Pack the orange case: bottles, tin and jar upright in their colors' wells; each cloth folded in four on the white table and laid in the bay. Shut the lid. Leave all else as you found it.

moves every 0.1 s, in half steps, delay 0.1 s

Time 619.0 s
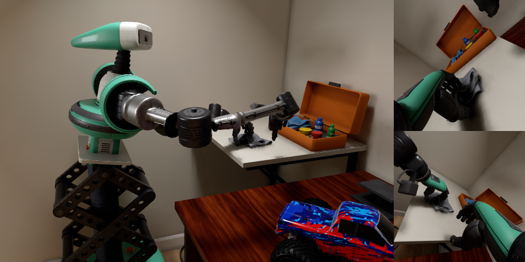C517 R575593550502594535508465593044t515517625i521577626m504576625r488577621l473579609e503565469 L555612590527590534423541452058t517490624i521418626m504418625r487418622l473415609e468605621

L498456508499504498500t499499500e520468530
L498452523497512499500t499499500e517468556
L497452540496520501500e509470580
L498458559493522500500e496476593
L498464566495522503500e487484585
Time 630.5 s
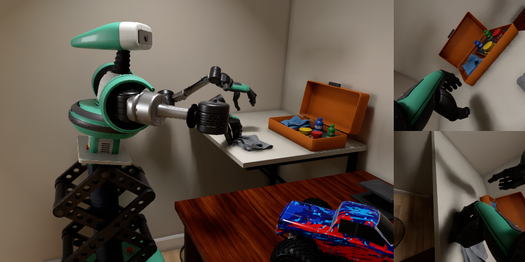C517 R538618597527596497530495595021t514529625i521566626m504565625r488566621l472567609e517563490 L561588635528592527406532486056t515489625i521418626m504418625r487418622l473415609e463590662

Rt501506500i500494500m500495500r500496500l500495500
Rt501505500i500494500m500495500r500496500
Rt501506500i500494500m500495500r500496500l500496500
R501510497t501506499i500498499m500495500r500496500l500496500
Rt501507499m500495500r500496500l500496500
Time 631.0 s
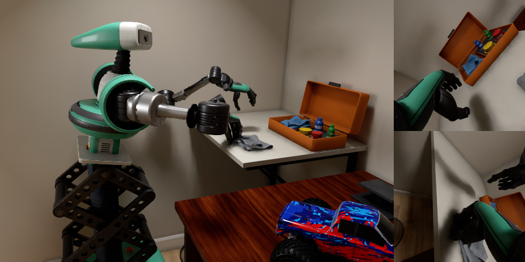C517 R539618597527596497530494595009t515535625i521562626m504558625r488560621l472561609e517563490 L561588635528592527406532486056t515489625i521418626m504418625r487418622l473415609e463590662

Rt500506499m500495500r500496500l500496500
Rt500504500m500495500r500496500l500496500
Rt500504500i501500500m500495500r500496500l500496500
Rt500504500m500494500r500495500l500495500
R501510497t500505500m500494500r500495500l500495500
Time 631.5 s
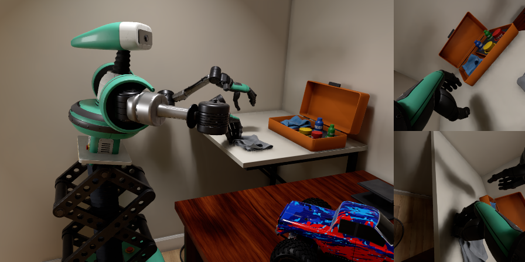C517 R539618597527596497530494595000t515542625i521563625m504551626r488553621l472554609e517564490 L561588635528592527406532486056t515489625i521418626m504418625r487418622l473415609e463590662

Rt500505500r500495500l500495500
Rt500505500r500495500
Rt501505498i500498500m500497498r500499500l501500500
Rt501511496i499494499m501496497r500498500l501499500
Rt501512496i499493499m501495497
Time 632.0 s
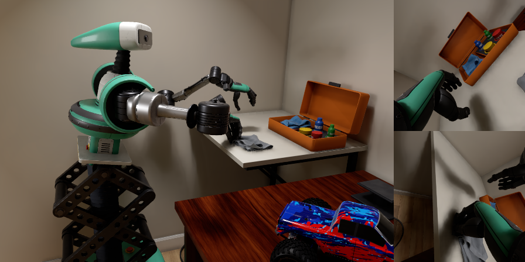C517 R539618597528596497530494595000t515545625i521562625m504548626r488548622l473550609e517564490 L561588635528592527406532486056t515489625i521418626m504418625r487418622l473415609e463590662

hold
hold
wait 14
R499504496
R499498496
R501490497i500494498
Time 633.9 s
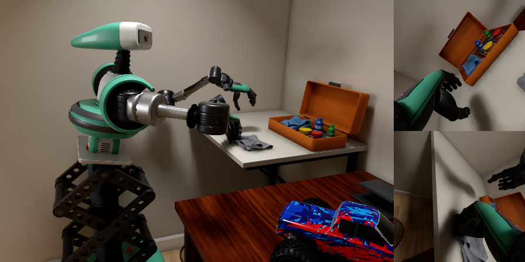C517 R539618597527596497530495595000t516547625i520561626m504548626r488547622l473549609e517563490 L561588635528592527406532486056t515489625i521418626m504418625r487418622l473415609e463590662

R502482499497500499500
R504474499497496499500
R506470498498492501500
R509472496498488501500
R511476495498486501500
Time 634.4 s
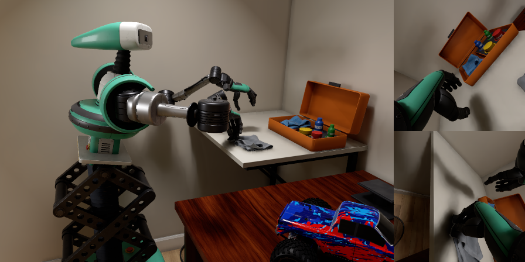C517 R539613597527596496527496596000t516547624i521560625m504548626r488547622l473549609e517561490 L561588635528592527406532486056t515489625i521418626m504418625r487418622l473415609e463590662

R512480497500486500500
R512484497501486502500
R513486494501486502500
R513488494500486500500
R513488494500486500500
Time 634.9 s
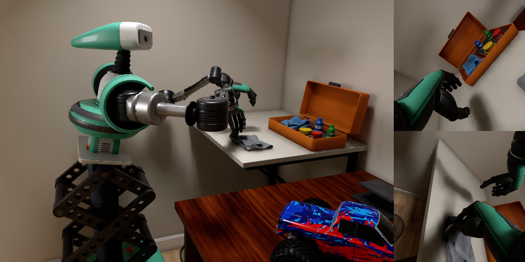C517 R543608596527596499514497599000t516547624i521560625m504548626r488547622l473549609e516560488 L561588635528592527406532486056t515489625i521418626m504418625r487418622l473415609e463590662

R513490494500486500500
R514490493500486500500
R513492494500486500500
R511496495500488500500
R509498496500490500500e499496498
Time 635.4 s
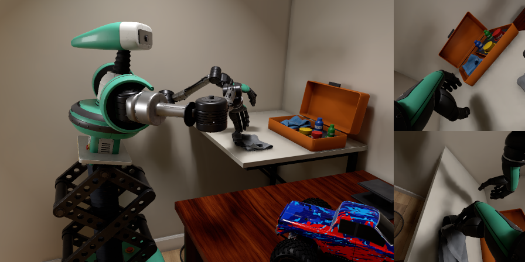C517 R547605594527596503500497600000t516547624i521560625m504548626r488547622l473549609e515560487 L561588635528592527406532486056t515489625i521418626m504418625r487418622l473415609e463590662

hold
R503498498500496500500
hold
R502500499
hold
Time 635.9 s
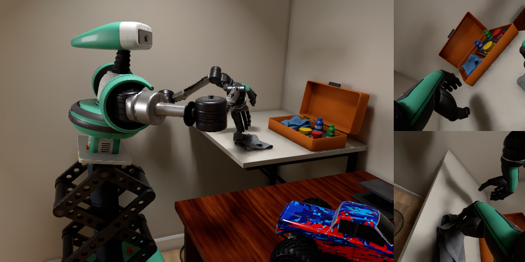C517 R548605594527596505496496600000t516547624i521560625m504548626r488547622l473549609e515559487 L561588635528592527406532486056t515489625i521418626m504418625r487418622l473415609e462590662

hold
R497502499
R494502499497500499500 L501498502
R493504497494500499500
R493504497492498498500 L502498503
R491506497490498499500 L502500506499498498500
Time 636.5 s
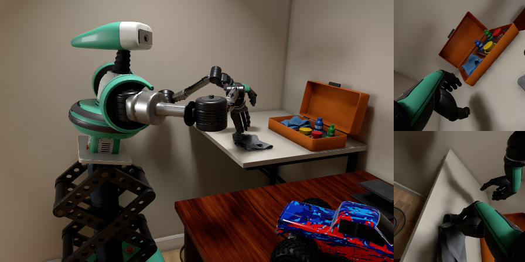C517 R547606593527596502496499600000t516547624i521560625m504548626r488547622l473549609e515559487 L561588635527592527406532486056t515489625i521418626m504418625r487418622l473415609e462590662

R491508497487498499500 L502500506
R491508497487498499500 L502500506
R492508495487498499500 L503498508499498498500
R492508495487498499500 L503498508
R494508494487498499500 L504498507
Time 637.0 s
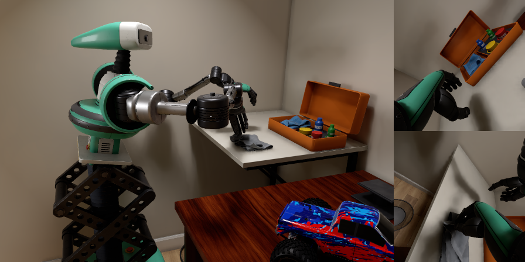C517 R545608592529595492493511599000t516547624i521560625m504548626r488547622l473549609e516558489 L562588637528592527407533484056t515489625i521418626m504418625r487418622l473415609e462590662

R497506495487498499500 L504498507499498498500
R498504497487498499500 L503498505
R499502498487498499500 L502500506
R501502497487496499500 L502500506499498498500
R501502494487494499500 L502500506
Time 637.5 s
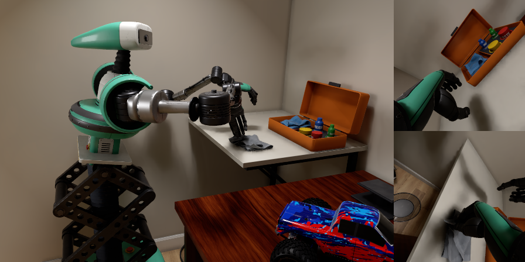C517 R545609590530593481492522597000t516547624i521560625m504548626r488547622l473549609e518557493 L563588638529592526407534483056t515489625i521418626m504418625r487418622l473415609e462590662

R501504494489494498500 L503498505
R501504494488494496500 L504498507499498498500
R503502493488494496500 L503498505
R502500492489494498500 L502500506
R502500492489494498500e502488511 L503498508499498498500
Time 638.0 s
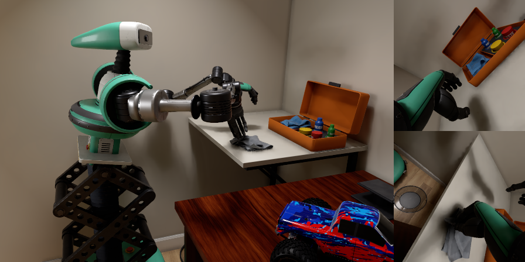C517 R546610588534590472486534593000t516547624i521560625m504548626r488547622l473549609e519555497 L564588640529592526408535481056t515489625i521418626m504418625r487418622l473415609e462590662

R503500493487496499500 L503498508
R503500493489496498500 L502498506
R503500493491492497500 L503498505499498498500
R505502492491490497500 L503498505
R506500491491490497500 L503498505
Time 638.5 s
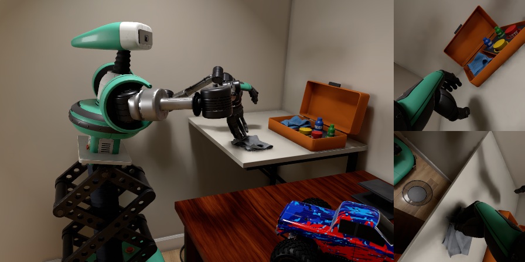C517 R547611586538586466482543589000t516547624i521560625m504548626r488547622l473549609e519553499 L565588642530592525409536479056t515489625i521418626m504418625r487418622l473415609e462590663

R509500492491492497500 L503500508499500498500
R512500492491492497500 L503498508499498498500
R513500491491490497500 L502498506
R512500492493492497500 L502498503
R510500493495494496500 L502500503499500498500
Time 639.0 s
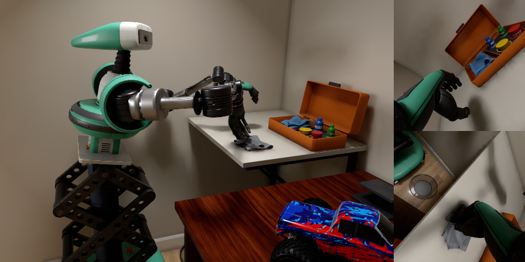C517 R550611584544582463476551583000t516547624i521560625m504548626r488547622l473549609e520553501 L566587644531592525409536478056t515489625i521418626m504418625r487418622l473415609e462590663

R507500496496496498500
R503500498497498499500 L499500503
hold
hold
hold
R501492502503500501500 L499496498499498498500
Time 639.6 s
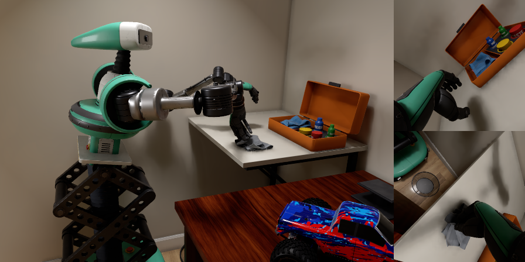C517 R552611583546580462475553581000t516547624i521560625m504548626r488547622l473549609e520553502 L566587644531592525410537478056t515489625i521418626m504418625r487418622l473415609e462590663

R504486502506500501500 L498494497495498496500
R508478502507500503500 L497494495491498497500
R509474503510502505500 L496494493488498496500
R512466504513502506500 L496490491486496493500
R515458505516502506500 L495486489482494490500
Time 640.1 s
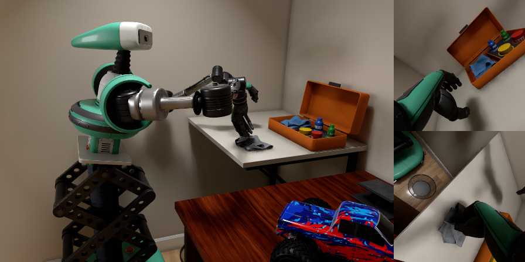C517 R554605584543585468474545585000t516547624i521560625m504548626r488547622l473549609e519552500 L566586642535592517412538473056t515489625i521418626m504418625r487418622l473415609e461592663

R516454506519502507500e496490491 L493486490479494490500
R516456506519504507500 L493488490479496490500
R516458506518504505500 L493490493480496492500
R515460505518504505500 L493488493480496492500e492510503
R513460506518504502500 L493490493480494492500e492510503
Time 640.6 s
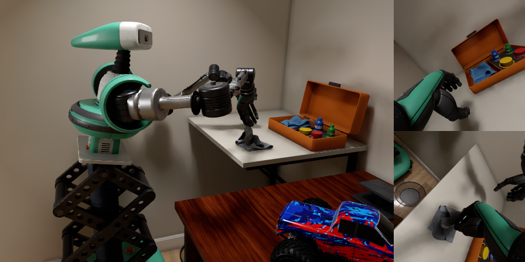C517 R557595586537591480474531592000t516547624i521560625m504548626r488547622l473549609e518551497 L564583640542591503416539462056t515489625i521418626m504418625r487418622l473415609e460595662

R512460504519504500500 L491490494479494490500
R512460504519506500500 L491490494479496490500
R512462504519506500500 L490492495480496492500
R510464505519504500500 L491492497480492492500
R512464504519504500500 L491492497480490492500
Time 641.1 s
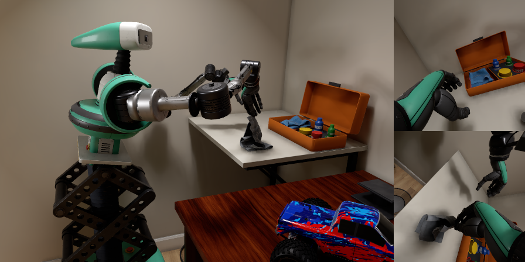C517 R561584588536593495479514597000t516547624i521560625m504548626r488547622l473549609e517551494 L562580638549586488422538451056t515489625i521418626m504418625r487418622l473415609e457598662

R512462504520506501500 L491492497480490492500
R513462506520506501500 L489494498482490490500
R513462506519504500500e496496491 L489494498483490492500
R513460506519504500500e495492492 L489492498481490493500
R513458506515506497500e498496497 L491492497480490492500
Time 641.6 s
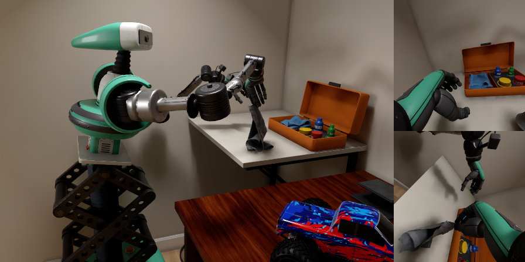C517 R565573591535593511483495598000t516547624i521560625m504548626r488547622l473549609e516551491 L560578636558578477430533436056t515489625i521418626m504418625r487418622l473415609e455604660

R514458507512506497500e501490504 L490492495482490490500
R515464509509506496500 L488500496481490493500
R519456511507506493500 L490492499480490492500
R519456511506508494500 L491496497481490493500
R519454511506508494500 L490494495483490492500
